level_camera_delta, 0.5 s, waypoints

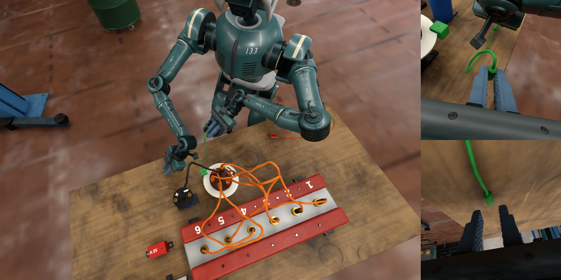R -267 874 269, -60 74 -30, 43 -2 -90, 24. L -58 775 402, -68 56 -47, -57 0 82, 10. Base. Camera 1711, -6 90 43, 100 7 0

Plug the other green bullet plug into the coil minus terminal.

R500520499500500500500 L500500500500500500490 B500500500
